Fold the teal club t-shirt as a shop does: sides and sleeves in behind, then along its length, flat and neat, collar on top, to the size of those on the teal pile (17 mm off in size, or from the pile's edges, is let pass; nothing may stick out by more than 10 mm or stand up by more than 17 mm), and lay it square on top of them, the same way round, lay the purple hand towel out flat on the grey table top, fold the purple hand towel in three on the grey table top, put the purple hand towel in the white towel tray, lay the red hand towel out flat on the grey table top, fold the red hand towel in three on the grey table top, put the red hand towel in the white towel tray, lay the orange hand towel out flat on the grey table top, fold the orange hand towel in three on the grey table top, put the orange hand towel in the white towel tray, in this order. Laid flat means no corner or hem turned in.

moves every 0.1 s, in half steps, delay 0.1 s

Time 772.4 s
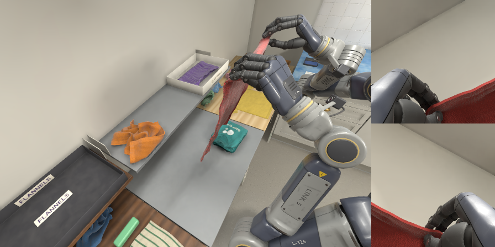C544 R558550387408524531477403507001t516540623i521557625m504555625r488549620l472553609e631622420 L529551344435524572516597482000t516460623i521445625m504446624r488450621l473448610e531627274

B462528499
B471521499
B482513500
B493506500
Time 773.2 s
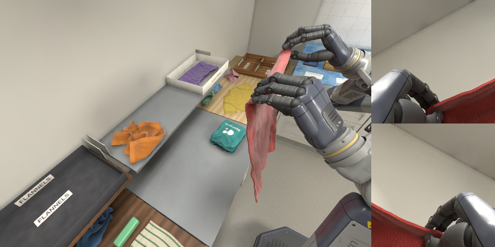C544 R563551375408525531477403508001t516540623i521557625m504555625r488549620l472553609e637623404 L534551331436525573516597481000t516460623i521445626m504446624r488450621l473448610e537628258

hold
hold
hold
hold
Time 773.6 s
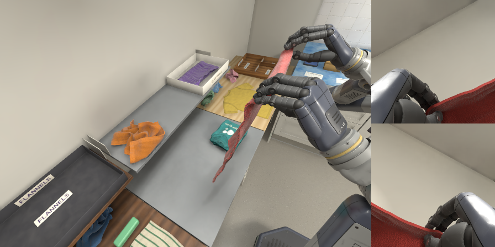C544 R564551372408524531477403508001t516540623i521557625m504555625r488549620l472553609e637622404 L535551329436524573516597482000t516460623i521445626m504446624r488450621l473448610e537628258

hold
hold
hold
R506504494e500506500 L506504494e500506500
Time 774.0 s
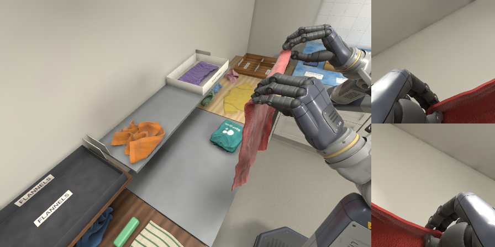C544 R563551373408524531477403508001t516540623i521557625m504555625r488549620l472553609e637623404 L534551330436524573516597482000t516460623i521445626m504446624r488450621l473448610e537628258

R504514494e500516500 L504514494e500516500
R502524498e500528500 L502524498e500528500
R500534500e500538498 L500534500e502536500
R502544500e504548496 L502544500e506548496
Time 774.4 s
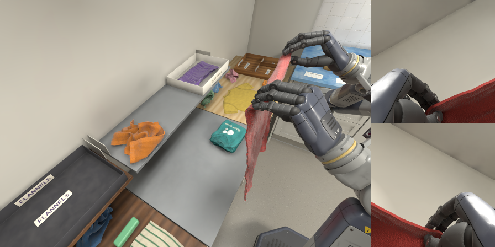C544 R564557373408524531477403508001t516540623i521557625m504555625r488549620l472553609e637628404 L535557329436524573516597482000t516460623i521445626m504446624r488450621l473448610e537634258

R502550498e510558490 L502552498e514558494
R504544496e506550494 L504544498e508550496
R504538496e502542498 L504538496e502540498
R504538498e502540500 L502538498e500540498
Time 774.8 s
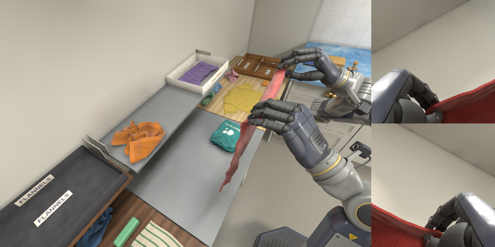C544 R564567373408524531477403508001t516540623i521557625m504555625r488549620l472553609e638639402 L535567329436524573516597482000t516460623i521445626m504446624r488450621l473448610e539645257

R502540498e502542500 L502540498e502542500
R502536498e498538502 L502536498e498538502
R502538498e500540500 L502538498e500540500
R502538498e500540500 L502538498e498538500
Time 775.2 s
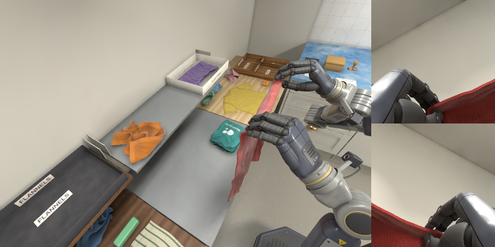C544 R564576373408524531477403508001t516540623i521557625m504555625r488549620l472553609e638648403 L535576329436524573516597482000t516460623i521445626m504446624r488450621l473448610e539654257

R502538498e500542500 L502538498e500540500
R502536498e500538502 L502536498e498538500
R502538498e500540500 L502538498e500540500
R502540498e502542498 L502540498e502542500
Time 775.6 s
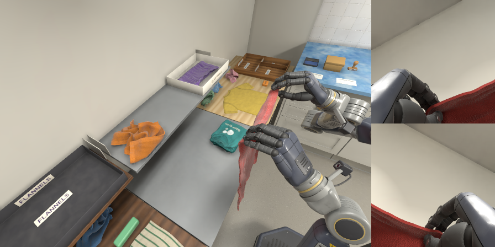C544 R564585373408524531477403508001t516540623i521557625m504555625r488549620l472553609e638657403 L535585329436524573516597482000t516460623i521445626m504446624r488450621l473448610e539663257

R502540498e502542498 L502540498e502542498
R504536498e500540500 L504536498e500538500
R504534498e500536502 L504534498e498536500
R502536498e500538500 L502536498e500538500
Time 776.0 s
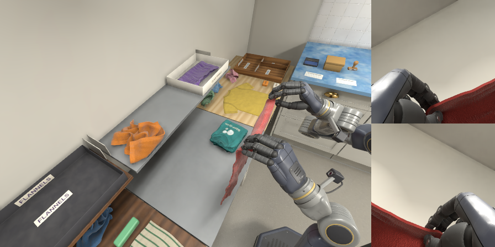C544 R564593373408524531477403508001t516540623i521557625m504555625r488549620l472553609e638666403 L535593329436524573516597482000t516460623i521445626m504446624r488450621l473448610e539671257

R502538498e500540500 L502538498e500540500
R502538498e500540500 L502538498e500540500
R502534498e498536502 L502534498e496536500
R502528498e494526508 L502528498e490526504
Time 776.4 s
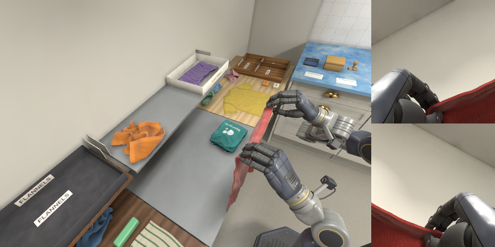C544 R564602373408524531477403508001t516540623i521557625m504555625r488549620l472553609e638674403 L535602329436524573516597482000t516460623i521445626m504446624r488450621l473448610e538680257

R502518498e492516510 L502518498e488516506
R502508498e496508504 L502508498e494508502
hold
hold
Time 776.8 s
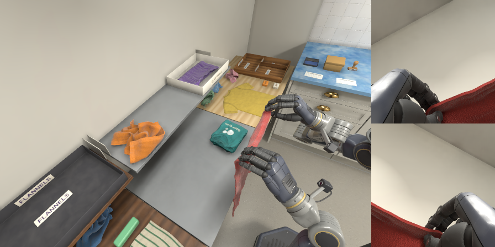C544 R564604373408524531477403508001t516540623i521557625m504555625r488549620l472553609e637676404 L535604329436524573516597482000t516460623i521445626m504446624r488450621l473448610e537681258

L504500498
hold
hold
hold
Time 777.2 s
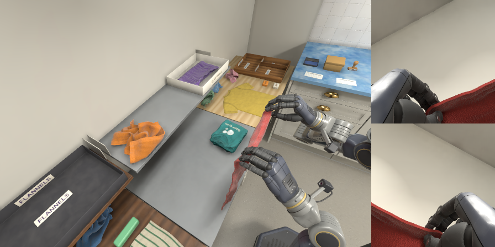C544 R564604373408524531477403508001t516540623i521557625m504555625r488549620l472553609e637676404 L535604329436524573516597482000t516460623i521445626m504446624r488450621l473448610e537682258

hold
R496518502500500496500 L496518502498500498500
R488538508498500492500 L488538506494500496500
R484544510496500492500 L484544508494500494500
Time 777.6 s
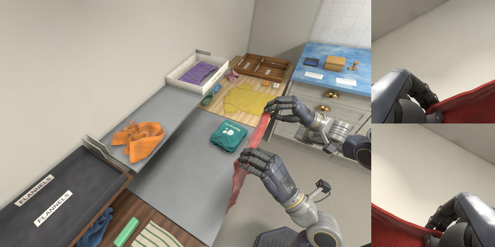C544 R562609374409527531474404509001t516540623i521557625m504555625r488549620l472553609e639680402 L533609330436527572517596480000t516460623i521445625m504446624r488450621l473448610e540685256

R484542510498500492500 L484542508494500494500
R484540510498500492500 L484540510492500494500
R484538510498500492500e522522484 L484540512492500494500
R482536510498500492500e520516488 L482538512494500494500
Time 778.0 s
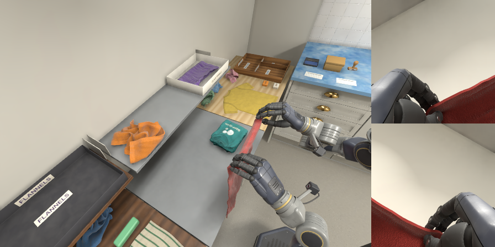C544 R558618376411533530468406510001t516540623i521557625m504555625r488549620l472553609e644686397 L529618333438534571522594475000t516460623i521445625m504446624r488450621l473448610e547692253

R480534514496500490500 L482534512494500494500
R480532512496500490500 L480532512492500494500
R480530514498500492500 L480530512492500494500e506504490
R480528514498500492500 L478528512494498494500e504502492
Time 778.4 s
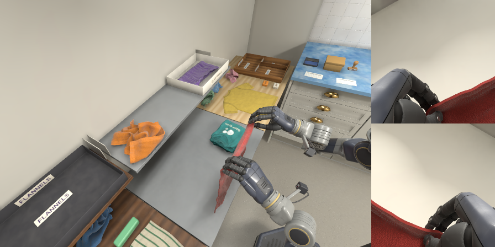C544 R553626379413540529462408513001t516540623i521557625m504555625r488549620l472553609e647689395 L525626336440540569527591470000t516460623i521445625m504446624r488450621l473448610e550695251

R478528514496500492500 L478526514494500494500
R478526514496500492500 L478526516494500494500
R476524516498500492500 L478524516494500494500
R476522516498500492500 L478522514494500494500
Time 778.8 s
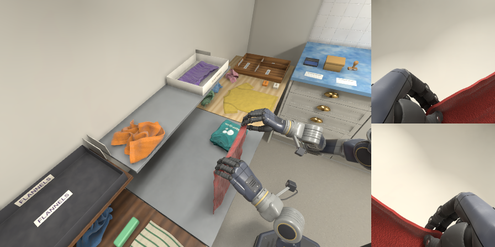C544 R547633384416547528455412515001t516540623i521557625m504555625r488549620l472553609e647689395 L519633340442547566531588465000t516460623i521445625m504446624r488450621l473448610e551695250

R478520514498500492500 L476520514494500496500
R478518512498500492500 L476520514494500496500
R478518514498500494500 L478520514494500496500
R478520516498500494500 L478518516494500496500
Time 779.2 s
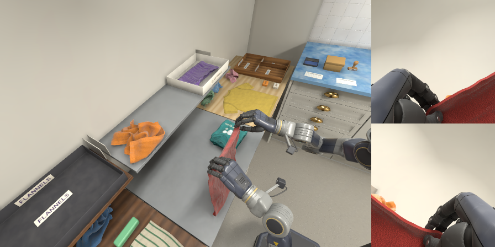C544 R542637387419552527451414516001t516540623i521557625m504555625r488549620l472553609e646688396 L514637343443551564534586461000t516460623i521445625m504446624r488450621l473448610e550694250

R476522516498500492500e498490510 L476520516494500494500
R474524518498500494500e496490510 L474524518496500494500
R472526520498500494500e496496504 L472528518496500496500
R470528520498500494500e494498502 L472530520494500496500
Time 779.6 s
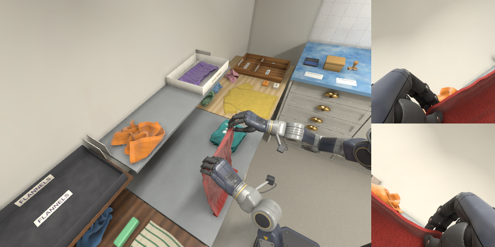C544 R536643391422556526447417518001t516540623i521556625m504555625r488549620l472553609e645687397 L508643347445556562537583458000t516460623i521445625m504446624r488450621l473448610e549693251

R470530518498500494500 L470530520494500496500
R470534518498500494500 L470532520496500496500
R468534520498500494500 L468534520496500496500
R466536522498500494500 L466536522496500496500
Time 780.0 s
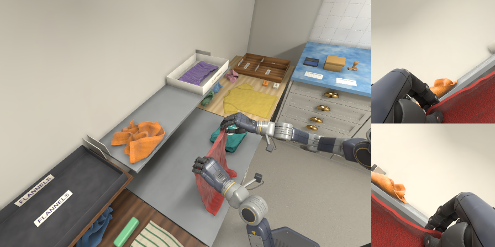C544 R529651395425561525443420519001t516540623i521556625m504555625r488549620l472553609e644687397 L500651352447561560540580455000t516460623i521445625m504446624r488450621l473448610e548693252

R466538524498500494500 L466538522496500496500e490492502
R466540524498500494500 L466540524494500496500
R464540524498500494500 L464540524494500496500
R462542524498500494500 L462542524496500496500
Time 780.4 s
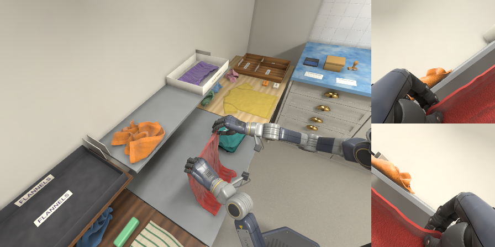C544 R521660401428565524439424520001t516540623i521556625m504555625r488549620l472553609e641686397 L492660357450565557543576451000t516460623i521445625m504446624r488450621l473448610e546691253

R462544526498500494500 L462544524496500496500
R460546526498500494500e482488506 L460546526496500496500
R460548528498500494500 L460548528496500496500
R458550528498500494500 L458550528494500496500
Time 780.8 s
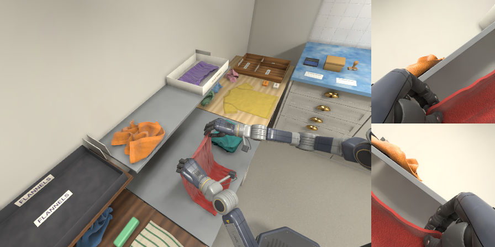C544 R511671407431569523435427522001t516540623i521556625m504555625r488549620l472553609e637684398 L483671363452568555545573449000t516460623i521445625m504446624r488450621l473448610e544690256

R460548526498500494500 L460548526494500496500
R478528516 L476528514
R496508504 L494508504
hold
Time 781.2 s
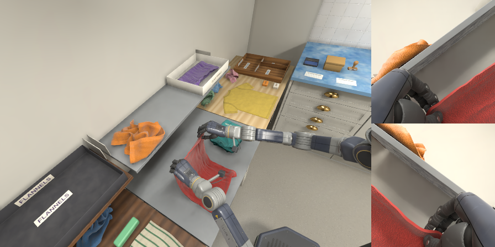C544 R506678411433571522433429522001t516540623i521556625m504555625r488549620l472553609e633683398 L477678367453571553547571447000t516460623i521445625m504446624r488450621l473448610e542688258

hold
hold
L502500498
hold
